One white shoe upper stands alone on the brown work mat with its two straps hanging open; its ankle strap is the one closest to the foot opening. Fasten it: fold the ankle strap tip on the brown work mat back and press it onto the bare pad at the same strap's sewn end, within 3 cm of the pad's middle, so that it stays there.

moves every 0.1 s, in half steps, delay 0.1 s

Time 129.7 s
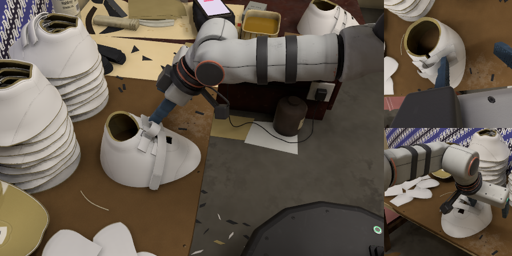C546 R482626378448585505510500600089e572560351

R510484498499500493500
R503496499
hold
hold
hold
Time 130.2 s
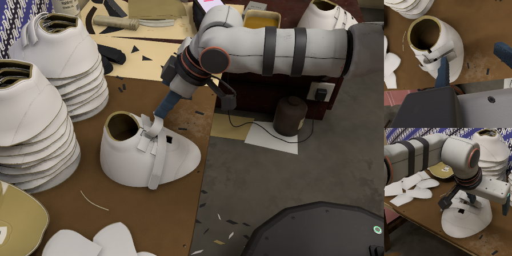C546 R485621378450587505509500600089e574560351

hold
hold
hold
hold
hold
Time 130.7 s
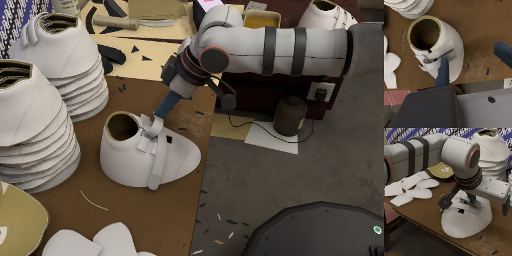C546 R485621378450587505509500600089e573560351

hold
hold
hold
hold
hold
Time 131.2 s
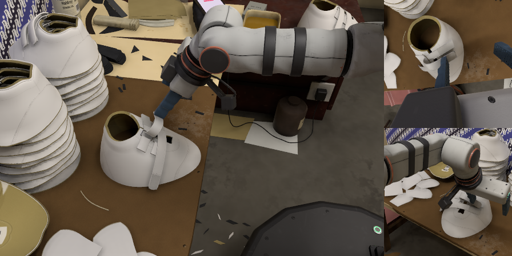C546 R485621378450587505509500600089e573560351

R490504497501500503500
R482510495501500507500
R479512496
R481510497500500504500
R484508496
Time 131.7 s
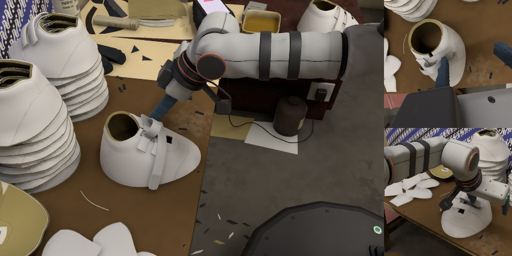C546 R482623378448585505509500600089e571560351

R490506497501502503500
R495502497
hold
hold
hold
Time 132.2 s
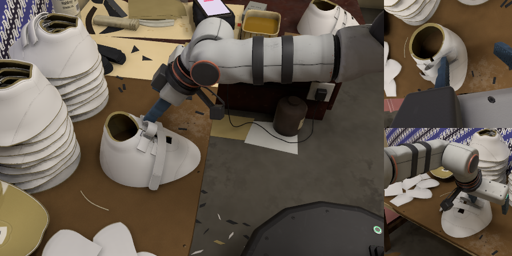C546 R479624377446584505510500600089e569560350

R496508498501500498500
R490514497499500497500
R488516496499500497500
R488516496
R490514497
